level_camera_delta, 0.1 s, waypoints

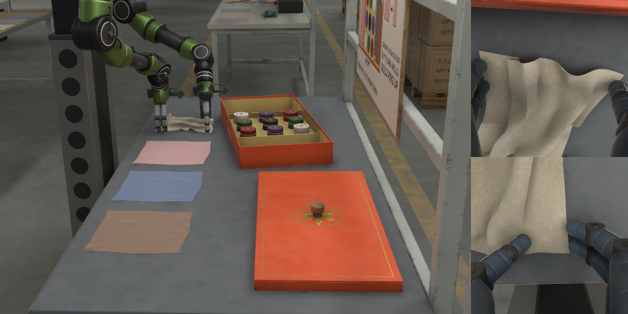R -271 663 2178, 1 100 0, 1 0 -100, 37, tips 0 -28 146, 12 25 147, -12 27 147. L -117 663 2204, 1 100 1, 8 0 -100, 126, tips 0 73 146, 12 -71 147, -12 -71 147. Base. Camera 1480, -1 34 94, 100 2 0

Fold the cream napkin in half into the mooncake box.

R500503498499501501483t500504500i500495500m500496500 L499502500500500500500t500510498i500488496m500496500 B500500500
